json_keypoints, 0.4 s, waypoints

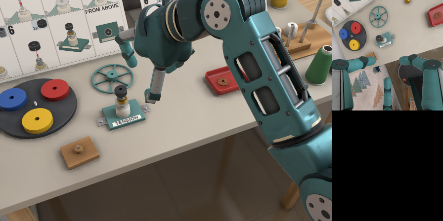R 449 125 211, 32 11 -94, -73 -60 -32, 61, tips 0 -39 144, 33 19 145, -34 20 144. Camera -4 287 648, 61 -27 -74, -38 -92 1
{"arm": {"points": [410.3, 111.6, 323.8, 478.3, 149.1, 223.7, 419.2, 100.2, 198.0], "thumb": [0.0, -38.8, 144.3], "index": [33.3, 19.2, 144.8], "middle": [-33.8, 19.5, 143.9]}}

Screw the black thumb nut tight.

{"arm": {"points": [411.3, 112.4, 322.9, 479.3, 149.0, 222.6, 420.2, 100.6, 197.2], "thumb": [0.0, -38.5, 144.6], "index": [33.2, 19.5, 144.3], "middle": [-33.8, 19.4, 144.0]}}
